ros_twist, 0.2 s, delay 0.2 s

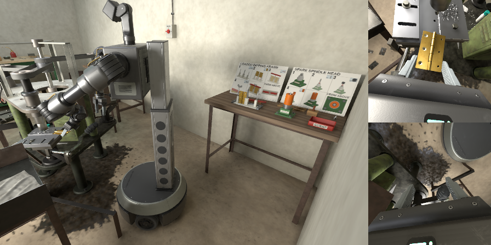R 404 -179 752, 7 12 -99, -86 51 0, 78. L 570 23 685, 67 -3 -75, -5 -100 -1, 61. Base. Camera -316 1129 1330, 5 -90 -44, -100 -5 0

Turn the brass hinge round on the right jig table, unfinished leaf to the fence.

right_twist: {linear: {x: 0.000, y: 0.000, z: 0.000}, angular: {x: 0.00, y: 0.00, z: 0.00}}
right_gripper: {position: 0.078}
left_twist: {linear: {x: 0.000, y: 0.000, z: 0.000}, angular: {x: 0.00, y: 0.00, z: 0.00}}
left_gripper: {position: 0.057}
cmd_vel: {linear: {x: 0.000, y: 0.000}, angular: {z: 0.00}}
